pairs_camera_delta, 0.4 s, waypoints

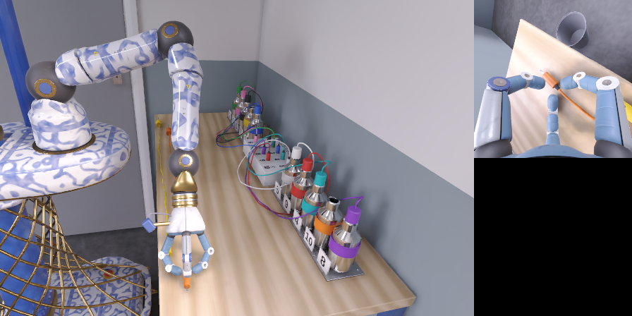R -110 259 665, 6 98 -18, -17 19 97, 27, tips 0 -22 133, 19 11 132, -19 11 132. Base. Camera 559, 6 -88 -47

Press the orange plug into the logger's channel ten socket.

position x=-1 y=+6 z=+0 rotation rx=+0.0 ry=+0.0 rz=-0.1 grip=-13 thumb thumb_x=+0 thumb_y=+8 thumb_z=+0 index index_x=-6 index_y=-3 index_z=+1 middle middle_x=+6 middle_y=-3 middle_z=+1 | base forward=+0 left=+0 turn_left=+0.0
